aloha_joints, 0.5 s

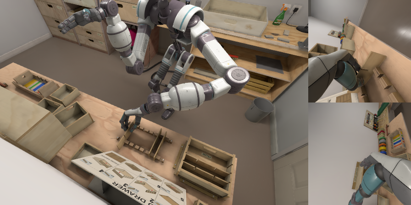R joints 70 -21 -4 132 -11 -91 96, 731 -37 538, 72 69 8, 67 -67 -32, 119, tips 21 -14 152, 30 130 154, 6 130 155. L joints 90 70 -76 106 71 -31 -43, 766 348 54, 55 19 -81, -33 94 0, 14, tips 21 -41 153, 30 -75 154, 6 -75 154. Torso joints 419. Base. Camera 982 757 849, -46 -44 -77, -71 70 3
[1.565, 1.221, -1.325, 1.858, 1.244, -0.534, -0.750, 0.12, 0.021, -0.041, 0.153, 0.030, -0.075, 0.154, 0.006, -0.075, 0.154, 1.228, -0.374, -0.077, 2.297, -0.186, -1.596, 1.668, 1.00, 0.021, -0.014, 0.152, 0.030, 0.130, 0.154, 0.006, 0.130, 0.155, 0.419, 0.000, 0.000, 0.000]

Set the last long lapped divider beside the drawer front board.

[1.566, 1.221, -1.325, 1.859, 1.243, -0.534, -0.749, 0.04, 0.021, -0.045, 0.153, 0.030, -0.069, 0.154, 0.006, -0.069, 0.154, 1.228, -0.374, -0.077, 2.297, -0.186, -1.596, 1.668, 1.00, 0.021, -0.014, 0.152, 0.030, 0.130, 0.154, 0.006, 0.130, 0.155, 0.419, 0.000, 0.000, 0.000]
